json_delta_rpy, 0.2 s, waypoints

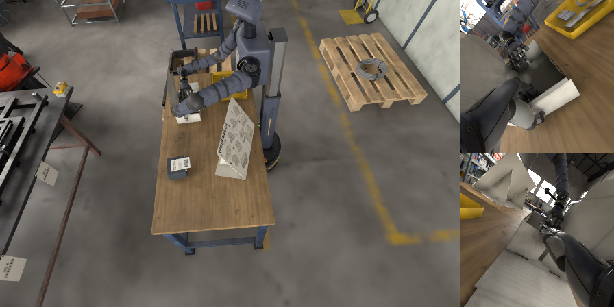R 486 -100 6, -15 50 -85, -3 86 51, 27, tips 51 105 74, 26 141 100, 4 153 102, -18 145 97, -40 123 85. L 493 128 40, 0 -3 -100, -5 100 -3, 27, tips 15 -30 123, 21 -70 125, 4 -73 125, -12 -72 122, -28 -72 109. Base. Camera 185 1219 1280, 2 -53 -85, -100 6 -6

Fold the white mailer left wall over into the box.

{"right": {"position": {"x": -3.4, "y": -1.1, "z": -19.0}, "rotation": {"roll": -0.9, "pitch": 1.4, "yaw": 0.0}, "grip": 0.31, "thumb": {"thumb_x": -1.8, "thumb_y": -2.4, "thumb_z": 4.5}, "index": {"index_x": 0.2, "index_y": 2.4, "index_z": -3.3}, "middle": {"middle_x": 0.1, "middle_y": -0.2, "middle_z": 0.0}, "ring": {"ring_x": 0.1, "ring_y": 0.2, "ring_z": 0.8}, "little": {"little_x": -0.3, "little_y": -1.6, "little_z": 1.9}}, "left": {"position": {"x": 1.9, "y": 0.8, "z": -3.0}, "rotation": {"roll": -2.4, "pitch": -0.1, "yaw": 0.1}, "grip": 0.09, "thumb": {"thumb_x": 0.4, "thumb_y": -9.8, "thumb_z": -1.9}, "index": {"index_x": -0.6, "index_y": 7.5, "index_z": -1.0}, "middle": {"middle_x": 0.0, "middle_y": 2.8, "middle_z": -0.1}, "ring": {"ring_x": 0.0, "ring_y": 1.9, "ring_z": 0.0}, "little": {"little_x": 0.5, "little_y": 1.4, "little_z": 0.0}}}
